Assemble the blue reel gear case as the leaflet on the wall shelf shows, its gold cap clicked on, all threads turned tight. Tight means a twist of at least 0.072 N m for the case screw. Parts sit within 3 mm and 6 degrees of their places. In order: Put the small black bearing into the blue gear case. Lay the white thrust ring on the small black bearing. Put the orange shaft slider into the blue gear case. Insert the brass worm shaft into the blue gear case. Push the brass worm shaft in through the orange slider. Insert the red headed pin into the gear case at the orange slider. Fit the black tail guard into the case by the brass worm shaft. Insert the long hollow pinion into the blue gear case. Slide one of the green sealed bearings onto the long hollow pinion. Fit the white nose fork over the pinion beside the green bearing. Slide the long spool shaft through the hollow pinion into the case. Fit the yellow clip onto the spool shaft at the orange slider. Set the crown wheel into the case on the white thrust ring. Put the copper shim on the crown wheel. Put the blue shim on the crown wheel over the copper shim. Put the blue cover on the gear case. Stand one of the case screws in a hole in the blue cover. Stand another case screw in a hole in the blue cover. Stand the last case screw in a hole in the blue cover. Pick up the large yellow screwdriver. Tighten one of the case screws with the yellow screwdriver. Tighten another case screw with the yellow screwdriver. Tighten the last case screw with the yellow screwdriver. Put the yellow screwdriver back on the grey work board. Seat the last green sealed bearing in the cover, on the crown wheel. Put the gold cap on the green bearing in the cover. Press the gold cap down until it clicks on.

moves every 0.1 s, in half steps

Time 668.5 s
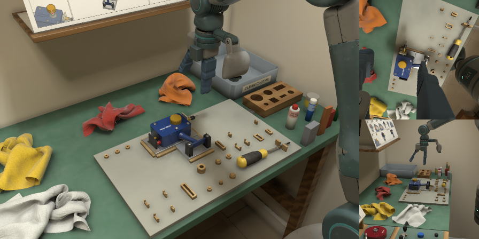C537 R516626446501600500556499417089e554524367

hold
hold
hold
hold
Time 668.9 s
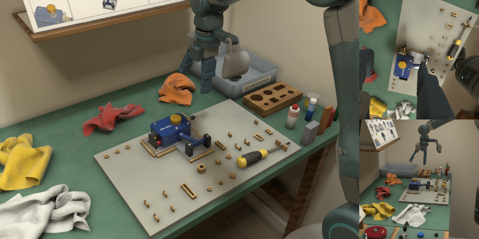C537 R516626446501600500556499417089e554524367

done
